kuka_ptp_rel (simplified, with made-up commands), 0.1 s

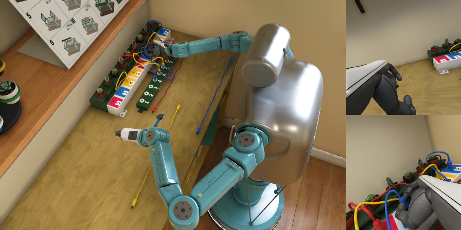R joints 64 41 -64 78 2 -34 144, 747 -260 871, 69 58 -42, 64 -77 -3, 0, tips 18 36 106, 19 58 109, 7 46 63. L joints 82 71 -72 127 45 -62 89, 538 260 938, 22 -35 -91, -94 -32 -10, 28, tips 16 -17 107, 16 -77 107, 7 -44 74. Torso joints 225. Base. Camera 119 816 2035, 23 -54 -81, -92 -39 0

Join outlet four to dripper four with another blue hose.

R: PTP_REL {A1 0.25, A2 0.00, A3 -0.06, A4 0.03, A5 0.34, A6 -0.12, A7 -0.24}
R: GRIP(0.0)
L: GRIP(27.7)
